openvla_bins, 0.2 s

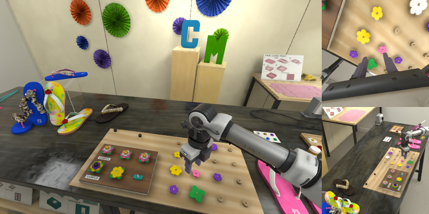R 119 218 532, 0 85 53, 80 -32 51, 44. Base. Camera 555, 0 -85 -53

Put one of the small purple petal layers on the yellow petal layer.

171 130 128 128 130 130 102 128 128 128
